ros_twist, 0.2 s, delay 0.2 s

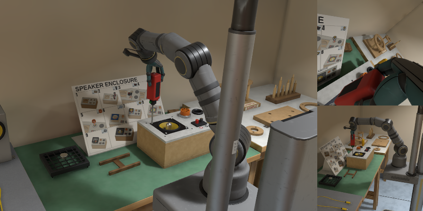R 542 -58 311, 0 0 -100, 26 -97 0, 36, tips 12 12 104, 19 61 105, 5 61 105. Base. Camera -491 657 729, 75 -54 -38, -57 -82 5

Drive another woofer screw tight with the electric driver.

twist: {linear: {x: 0.001, y: -0.003, z: -0.002}, angular: {x: 0.00, y: 0.00, z: 0.00}}
gripper: {position: 0.021}
thumb: {thumb_x: 0.000, thumb_y: 0.000, thumb_z: 0.000}
index: {index_x: 0.000, index_y: 0.000, index_z: 0.000}
middle: {middle_x: 0.000, middle_y: 0.000, middle_z: 0.000}
cmd_vel: {linear: {x: 0.000, y: 0.000}, angular: {z: 0.00}}
